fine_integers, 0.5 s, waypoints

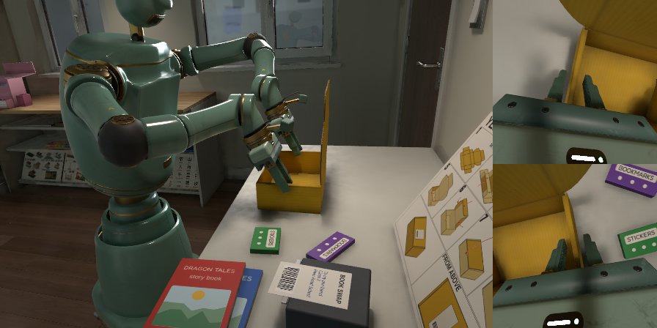R 589 -209 78, 47 0 -88, -1 -100 0, 31. L 591 33 81, 44 -1 -90, -1 -100 0, 31. Base. Camera 700 -968 440, -25 90 -37, 97 24 -6
58869,-20863,7801,30440,-128,7663,3093,59089,3333,8104,30543,-206,7102,3085,0,0,0

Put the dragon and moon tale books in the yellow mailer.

55037,-20782,12523,30840,-110,5730,3592,55186,3556,12848,30930,-347,5264,3585,-1,-1,-1
